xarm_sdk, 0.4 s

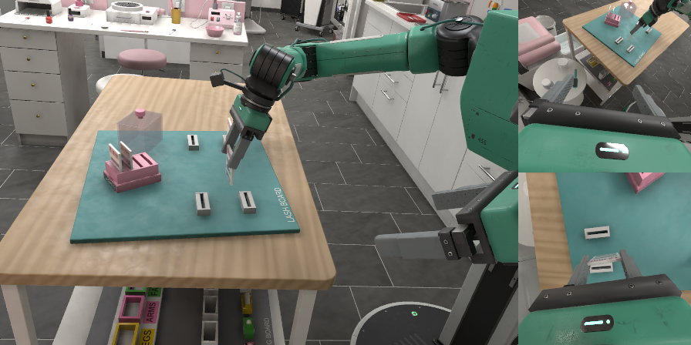R 630 -304 129, 33 -8 -94, -22 -97 0, 55. L 657 201 313, 20 -78 -59, -96 -28 5, 110. Camera 1009 443 573, -45 -74 -50, -88 47 10
right.set_servo_cartesian([630.4, -304.3, 128.9, 179.8, -20.1, -12.8])
right.set_gripper_position(423)
left.set_servo_cartesian([656.6, 200.5, 312.8, 175.4, -53.5, -70.1])
left.set_gripper_position(850)

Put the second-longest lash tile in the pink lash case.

right.set_servo_cartesian([701.6, -373.5, 149.2, 180.0, -20.1, -2.4])
right.set_gripper_position(346)
left.set_servo_cartesian([656.9, 200.1, 312.8, 175.4, -53.5, -70.1])
